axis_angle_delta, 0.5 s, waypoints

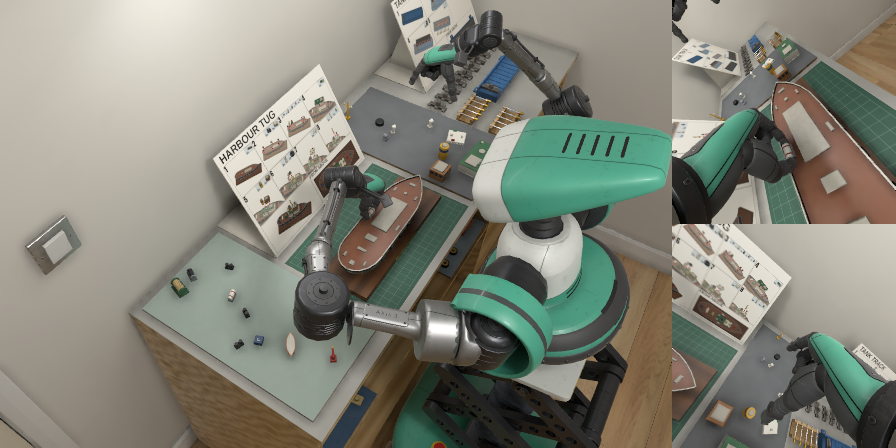R 468 -346 259, 1 1 -100, 100 -1 1, 72, tips 15 -12 123, 15 105 124, 6 44 74, -9 40 66, -21 39 60. L 463 -53 78, 0 0 -100, 3 100 0, 12, tips 15 -27 124, 15 -63 126, 7 -45 62, -10 -43 56, -22 -42 51. Base. Camera 26 771 1155, 35 -53 -77, -84 -55 0

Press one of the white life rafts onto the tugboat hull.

right position: 0.1 0.0 0.0; gripper: 7.2; thumb: 0.0 0.0 0.0; index: 0.0 0.0 0.1; middle: 0.0 0.0 0.1; ring: 0.0 0.0 0.0; little: 0.0 0.0 0.0
left position: 0.1 0.3 1.0; rotation: 0.83 0.54 -0.13 0.3; gripper: 1.9; thumb: 0.0 0.4 0.0; index: 0.0 -0.7 -0.1; middle: 0.0 0.1 0.4; ring: 0.0 0.2 0.3; little: 0.1 0.2 0.2
base: 0.0 0.0 0.0
